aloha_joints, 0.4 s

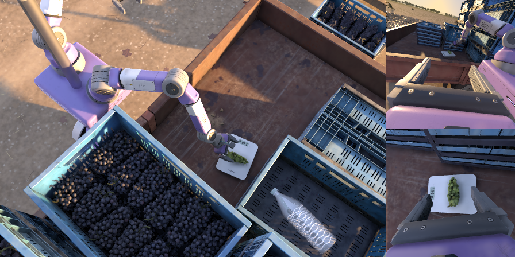R joints 52 55 -39 82 120 27 76, 229 -775 151, 31 -56 -77, -91 -40 -8, 94. L joints 15 46 1 95 54 84 41, 447 61 392, -18 -98 -11, -98 18 4, 94. Torso joints 409. Camera -335 -914 1820, 30 21 -93, 62 -78 3
[0.268, 0.805, 0.025, 1.656, 0.935, 1.463, 0.723, 1.00, 0.905, 0.952, -0.688, 1.425, 2.093, 0.464, 1.330, 1.00, 0.409]

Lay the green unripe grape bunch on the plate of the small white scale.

[0.268, 0.805, 0.025, 1.657, 0.935, 1.463, 0.723, 1.00, 0.884, 0.900, -0.699, 1.489, 2.084, 0.471, 1.314, 1.00, 0.409]
